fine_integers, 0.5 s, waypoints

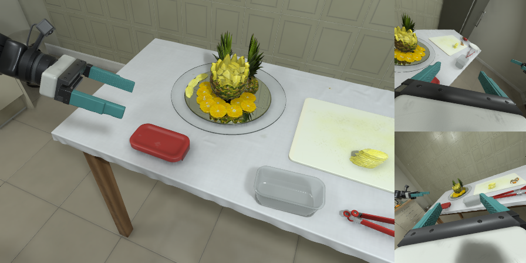R 416 -486 268, 91 38 -14, 35 -91 -21, 110. L 693 -3 265, 32 -87 -39, -87 -43 24, 110. Camera 328 -339 649, 63 29 -72, 41 -91 -1
41560,-48575,26846,-21013,-1873,-17506,11000,69312,-288,26488,18937,-9785,10485,11000

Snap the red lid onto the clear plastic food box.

41561,-48586,26840,-21000,-1892,-17520,11000,80593,3864,9886,19609,-12581,7360,11000
